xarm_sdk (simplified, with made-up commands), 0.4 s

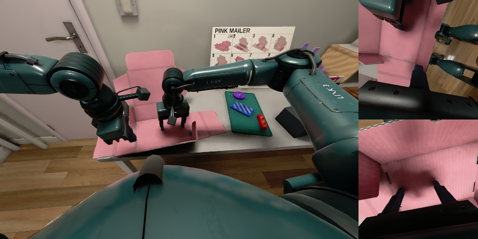R 411 -42 20, 1 5 -100, -5 100 5, 76. L 324 93 105, 3 -11 -99, -100 -6 -3, 0. Base. Head -10 49. Camera 106 -14 419, 64 -12 -76, -18 -98 0
right.set_servo_cartesian([410.9, -42.0, 20.3, 177.0, 0.5, -177.2])
right.set_gripper_position(587)
left.set_servo_cartesian([323.9, 92.5, 105.3, -178.4, -6.4, -86.7])
left.set_gripper_position(0)
base.move(0.0, 0.0, 0.0)
head.move(-10.4, 49.4)

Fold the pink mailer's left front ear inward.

right.set_servo_cartesian([411.1, -41.9, 6.0, 176.8, 0.6, -177.2])
left.set_servo_cartesian([267.5, 152.9, 61.7, -177.6, 6.4, -83.2])
base.move(-0.1, 0.0, 0.0)
